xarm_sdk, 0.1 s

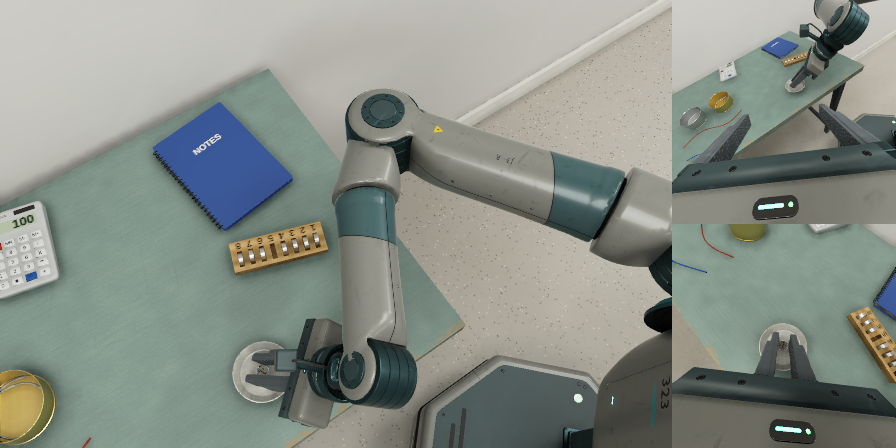R 600 -28 27, 63 -3 -78, -6 -100 -1, 20. L 549 243 209, 29 -75 -60, -95 -30 -9, 128. Camera 469 102 896, 7 -40 -91, -98 -19 1
right.set_servo_cartesian([600.2, -28.2, 27.3, -179.6, -38.9, -3.7])
right.set_gripper_position(131)
left.set_servo_cartesian([549.3, 243.1, 208.5, -171.6, -52.7, -79.4])
left.set_gripper_position(850)

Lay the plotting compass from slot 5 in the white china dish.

right.set_servo_cartesian([605.6, -28.8, 22.8, -179.6, -38.7, -3.7])
right.set_gripper_position(124)
left.set_servo_cartesian([549.6, 243.2, 208.4, -171.6, -52.7, -79.5])
